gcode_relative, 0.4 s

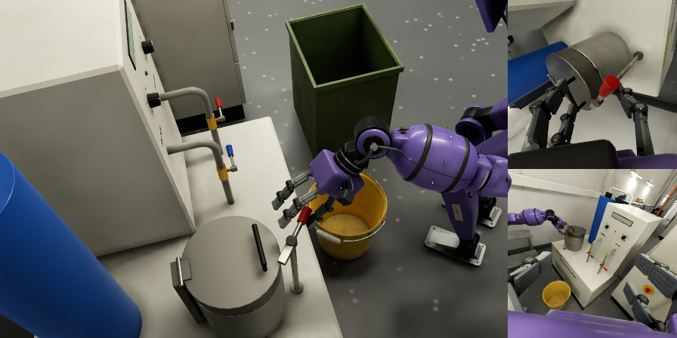R 558 -119 1167, 4 95 -31, 100 -3 5, 128. L 337 655 794, 40 58 -71, -56 -46 -69, 79. Camera 39 1101 1701, 40 -45 -80, -83 -54 -12

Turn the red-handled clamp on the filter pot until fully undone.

T2 G91 G1 X35.5 Y14.8 Z-0.9 A-3.8 B-5.3 C6.7 S78.4
